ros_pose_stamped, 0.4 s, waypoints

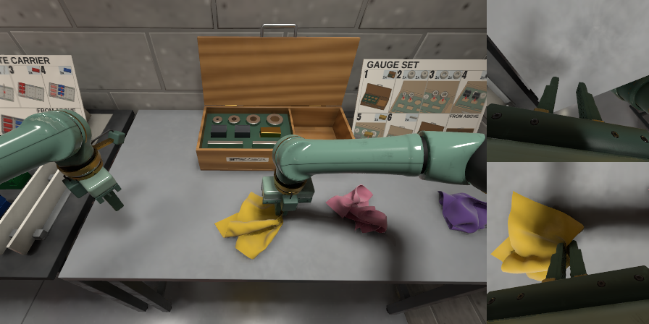R 417 -99 62, 0 0 -100, 3 -100 0, 8. L 406 305 130, -1 0 -100, -65 -76 0, 30. Base. Head 0 50. Camera 126 0 603, 64 0 -77, 0 -100 0
right_pose: {position: {x: 0.4172, y: -0.0989, z: 0.0615}, orientation: {x: -1.000, y: -0.016, z: 0.001, w: 0.002}}
right_gripper: {position: 0.0079}
left_pose: {position: {x: 0.4062, y: 0.3051, z: 0.1305}, orientation: {x: 0.938, y: -0.347, z: -0.002, w: 0.002}}
left_gripper: {position: 0.0301}
base: {forward: 0.0000, left: 0.0000, turn_left: 0.000}
head: {pan: -0.002, tilt: 0.872}

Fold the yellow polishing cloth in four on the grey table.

right_pose: {position: {x: 0.4163, y: -0.1299, z: 0.0417}, orientation: {x: -1.000, y: -0.016, z: 0.001, w: 0.002}}
right_gripper: {position: 0.0053}
base: {forward: -0.0001, left: 0.0000, turn_left: 0.000}
